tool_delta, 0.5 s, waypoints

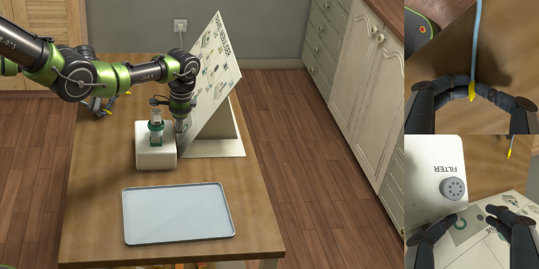R -25 894 1296, -9 80 59, -10 -60 79, 50, tips 0 -34 145, 12 33 146, -12 33 146. L -262 982 1423, 0 100 0, 54 0 84, 6, tips 0 12 127, 12 -10 130, -12 -11 130. Base. Camera 980, 4 59 80, 100 -6 0

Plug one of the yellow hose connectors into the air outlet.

R500500500500500500501t500500500i500501500m500501500 L501492491502498497494t500484489i500514492m500514492
